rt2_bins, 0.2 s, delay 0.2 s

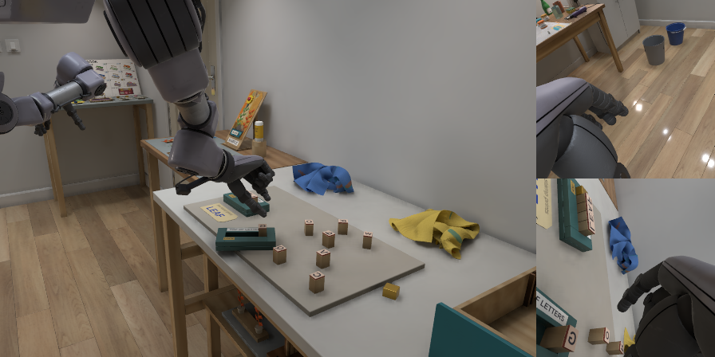R 208 -427 109, 31 -55 -77, 95 25 20, 34, tips 15 12 124, 23 79 126, 5 44 74, -11 40 66, -27 38 59. L 319 349 175, 29 9 -95, 44 -90 5, 96, tips 15 12 123, 26 -105 124, 5 -106 125, -16 -106 122, -40 -102 103. Base. Camera -553 -830 458, 84 44 -32, 46 -89 0

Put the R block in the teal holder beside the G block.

0 140 101 124 117 121 106 165 128 128 128 128 128 128 128 128 128 128 128 128 128 128 128 128 128 128 128 128 128 0 128 128 128 128 128 128 128 128 128 128 128 128 128 128 128 128 128 128
